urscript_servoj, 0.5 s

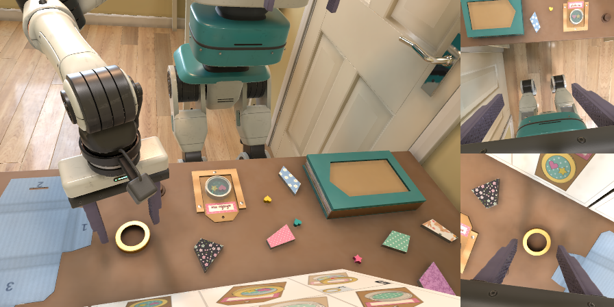R joints 83 40 -77 61 -99 95 7, 585 -341 45, 0 0 -100, 23 -97 0, 74. L joints 134 17 -90 97 -47 97 -97, 319 20 310, 0 0 -100, 0 -100 0, 128. Torso joints 285. Camera 869 -306 509, -64 28 -71, 26 96 13
servoj([1.4428, 0.7025, -1.3433, 1.0700, -1.7214, 1.6506, 0.1208]) # right
rq_move(108) # right
servoj([2.3318, 0.2945, -1.5646, 1.6933, -0.8165, 1.6950, -1.6905]) # left
rq_move(0) # left
set_torso([0.285])

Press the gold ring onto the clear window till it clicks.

servoj([1.4115, 0.6907, -1.3503, 1.0547, -1.7315, 1.6129, 0.1175]) # right
rq_move(120) # right
